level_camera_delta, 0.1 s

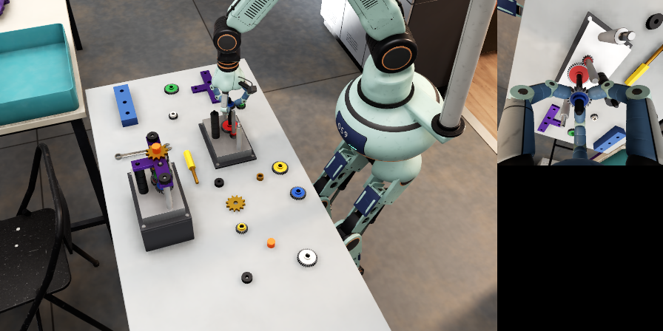R -51 1021 1145, 0 100 0, -95 0 -32, 27, tips 0 -23 132, 18 11 131, -18 10 131. Base. Camera 1147, 0 75 67, 100 -1 0

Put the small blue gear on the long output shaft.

R500531500500500500485t500504498i494496497m506496497 B500500500
